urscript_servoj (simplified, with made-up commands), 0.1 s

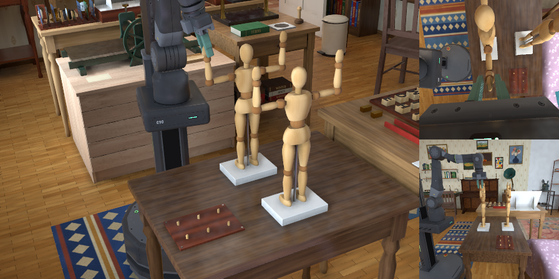R joints -7 20 70 15 91 -94, 514 52 1193, -4 25 -97, 98 19 1, 23. Torso joints 466. Base. Camera 1894 -256 1638, -87 19 -46, 24 97 -5
servoj([-0.1260, 0.3450, 1.2158, 0.2612, 1.5919, -1.6334])
rq_move(201)
set_torso([0.466])
set_base([0.000, 0.000, 0.0000])

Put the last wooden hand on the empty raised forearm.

rq_move(194)
set_base([0.000, 0.000, -0.0001])
